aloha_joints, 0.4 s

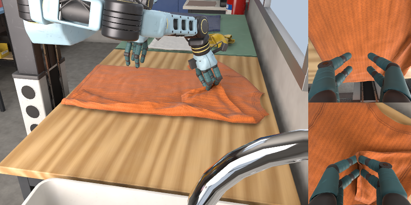R joints 87 21 -102 84 -105 60 -52, 560 -19 889, 30 17 -94, 50 -86 0, 0, tips 19 -9 128, 19 5 127, -19 8 129, -19 -7 128. L joints 98 24 -103 126 -82 78 4, 273 31 940, -14 2 -99, -10 -100 0, 36, tips 18 26 131, 19 -26 131, -19 -26 131, -19 26 131. Torso joints 704. Base. Camera 562 -1008 1335, -18 86 -47, 98 20 -1
[1.707, 0.427, -1.791, 2.207, -1.428, 1.359, 0.069, 0.32, 0.018, 0.026, 0.131, 0.019, -0.026, 0.131, -0.019, -0.026, 0.131, -0.019, 0.026, 0.131, 1.515, 0.370, -1.786, 1.474, -1.825, 1.045, -0.902, 0.00, 0.019, -0.009, 0.128, 0.019, 0.005, 0.127, -0.019, 0.008, 0.129, -0.019, -0.007, 0.128, 0.704, 0.000, 0.000, 0.000]

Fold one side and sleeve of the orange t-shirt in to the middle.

[1.708, 0.427, -1.791, 2.209, -1.428, 1.358, 0.071, 0.32, 0.018, 0.026, 0.131, 0.019, -0.026, 0.131, -0.019, -0.025, 0.131, -0.019, 0.025, 0.131, 1.506, 0.317, -1.774, 1.380, -1.800, 1.048, -0.942, 0.00, 0.018, 0.011, 0.117, 0.019, -0.023, 0.108, -0.019, -0.023, 0.107, -0.019, 0.024, 0.107, 0.704, -0.012, -0.008, 0.005]
